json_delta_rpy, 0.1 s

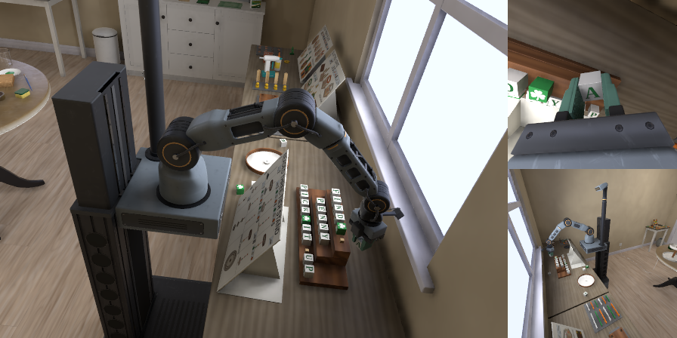R 614 -22 129, 7 5 -100, 53 -85 0, 27. Base. Camera 257 -831 959, 0 80 -60, 99 7 10

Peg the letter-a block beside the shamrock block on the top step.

{"arm": {"position": {"x": -12.2, "y": 5.7, "z": 6.3}, "rotation": {"roll": 0.0, "pitch": 0.2, "yaw": -8.3}, "grip": 0.21}}
